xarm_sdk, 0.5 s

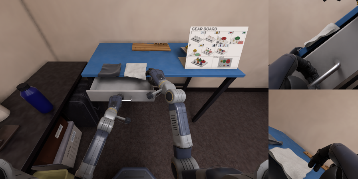R 621 -92 905, 66 23 -71, 67 24 70, 31, tips 15 23 124, 23 70 125, 6 70 125, -10 40 66, -21 39 59. L 554 93 752, 63 -10 -77, -76 11 -64, 4, tips 16 -42 123, 24 -62 125, 8 -60 125, -10 -43 56, -22 -42 51. Base. Head 0 46. Camera 115 0 1323, 69 0 -72, 0 -100 0
right.set_servo_cartesian([620.7, -91.8, 905.1, 135.3, 0.2, 109.5])
right.set_gripper_position(277)
right.move_thumb(15.0, 23.3, 124.4)
right.move_index(23.4, 69.6, 125.2)
right.move_middle(6.3, 69.6, 125.0)
right.move_ring(-9.6, 40.5, 65.6)
right.move_little(-21.2, 38.9, 59.5)
left.set_servo_cartesian([553.9, 93.1, 752.0, -140.2, -0.3, -98.3])
left.set_gripper_position(39)
left.move_thumb(16.1, -41.7, 123.4)
left.move_index(24.3, -62.4, 124.7)
left.move_middle(8.0, -59.8, 124.6)
left.move_ring(-10.3, -42.6, 56.2)
left.move_little(-21.9, -41.5, 51.2)
base.move(0.0, 0.0, 0.0)
head.move(0.1, 45.8)

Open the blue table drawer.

right.set_servo_cartesian([620.2, -91.9, 905.5, 135.2, 0.2, 109.5])
right.set_gripper_position(278)
right.move_thumb(15.3, 23.3, 124.4)
right.move_middle(6.3, 69.7, 125.5)
right.move_ring(-9.6, 40.6, 65.2)
right.move_little(-20.9, 38.9, 59.3)
left.set_servo_cartesian([523.1, 93.3, 753.5, -140.2, -0.2, -98.4])
left.set_gripper_position(0)
left.move_thumb(18.1, -70.8, 107.5)
left.move_index(20.8, -47.7, 119.2)
left.move_middle(5.5, -44.1, 115.9)
left.move_ring(-10.6, -42.1, 55.7)
left.move_little(-21.2, -40.6, 51.9)
